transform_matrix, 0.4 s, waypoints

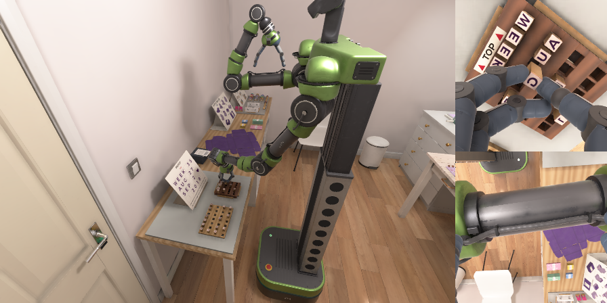R 265 -214 1587, 0 0 -100, 100 0 0, 126, tips 0 -75 146, 12 74 147, -12 74 147. L 488 -50 877, 7 0 -100, -88 -47 -6, 0, tips 0 13 145, 12 -11 145, -12 11 129. Base. Camera 211 986 1831, 20 -81 -56, -98 -22 -3
right matrix: 0.000 1.000 -0.001 0.265 1.000 0.000 0.000 -0.214 0.000 -0.001 -1.000 1.587; gripper: 0.126; thumb: 0.000 -0.075 0.146; index: 0.012 0.074 0.147; middle: -0.012 0.074 0.147
left matrix: 0.466 -0.882 0.071 0.488 -0.884 -0.468 -0.001 -0.050 0.034 -0.062 -0.997 0.877; gripper: 0.000; thumb: 0.000 0.013 0.145; index: 0.012 -0.011 0.145; middle: -0.012 0.011 0.129
base: 0.000 0.000 0.000

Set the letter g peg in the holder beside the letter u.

right matrix: 0.000 1.000 -0.001 0.266 1.000 0.000 0.000 -0.214 0.000 -0.001 -1.000 1.587
left matrix: 0.475 -0.880 0.018 0.489 -0.880 -0.476 -0.010 -0.049 0.017 -0.011 -1.000 0.861; thumb: 0.000 0.007 0.143; index: 0.012 -0.004 0.142; middle: -0.012 0.012 0.128
